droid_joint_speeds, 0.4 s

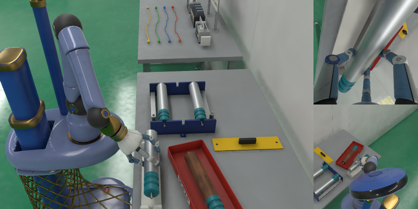R joints 23 1 -43 133 60 43 -109, 347 -279 107, 64 -3 -77, 77 -2 64, 60, tips 0 -37 151, 31 22 149, -32 22 149. Torso joints 453. Base. Camera 350 -1030 913, 2 80 -60, 100 -4 -2

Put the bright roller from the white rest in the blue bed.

[-0.19, -0.45, 0.74, 0.09, -1.11, -0.39, 1.74, 0.68, 0.000, 0.000, 0.000, 0.000, 0.000, 0.000, 0.000, 0.000, 0.000, 0.000, 0.000, 0.000, 0.000]
